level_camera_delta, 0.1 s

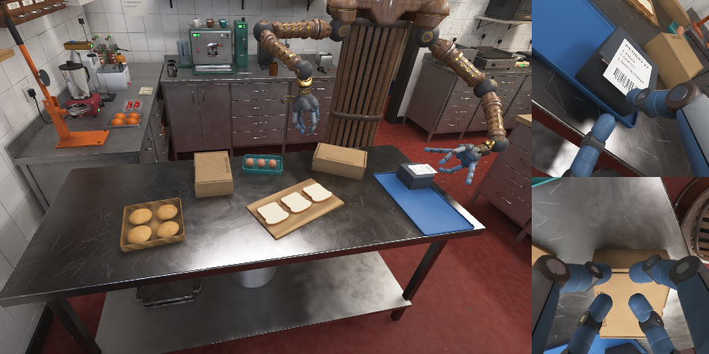R 230 645 1301, 16 99 -6, 88 -12 46, 34, tips 0 -27 179, 27 0 178, 0 27 179, -27 0 179. L 894 750 1164, -91 36 -19, -35 -93 -7, 23, tips 0 22 179, 146 0 157, 0 -21 179, -144 0 159. Base. Camera 1723, 2 59 81, 100 -4 0

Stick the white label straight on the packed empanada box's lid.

R500500500500500500501t500500499i500500500m500500500r499500500 L481510496500500499500t500500500i500500500m500500500r498500498 B500500500
